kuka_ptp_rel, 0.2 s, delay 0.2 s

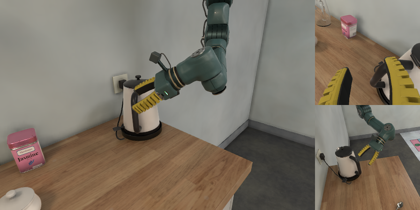R joints -29 -7 19 66 -60 -83 -107, 411 -32 209, 44 -74 -51, -65 -65 38, 62. Torso joints 622. Base. Camera 738 407 422, -63 -67 -40, -71 70 -4

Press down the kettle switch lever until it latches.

PTP_REL {A1 -0.02, A2 1.09, A3 -5.03, A4 -5.93, A5 -8.69, A6 1.72, A7 10.45}
GRIP(61.7)
